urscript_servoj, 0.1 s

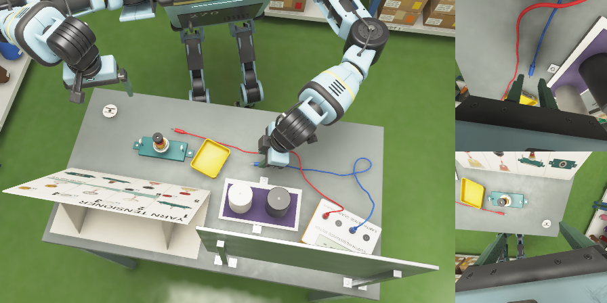R joints 152 60 -90 106 -66 112 -130, 438 -327 249, 0 0 -100, 0 -100 0, 110. L joints 123 21 -91 73 -74 78 -50, 594 49 56, -5 -32 -95, 98 -20 1, 30. Torso joints 352. Camera 978 -78 1080, -38 3 -92, 15 99 -3
servoj([2.6555, 1.0528, -1.5638, 1.8497, -1.1578, 1.9475, -2.2630]) # right
rq_move(0) # right
servoj([2.1553, 0.3602, -1.5838, 1.2819, -1.2887, 1.3630, -0.8726]) # left
rq_move(185) # left
set_torso([0.352])

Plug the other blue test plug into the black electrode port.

servoj([2.1455, 0.3622, -1.5784, 1.2779, -1.2763, 1.3599, -0.8661]) # left
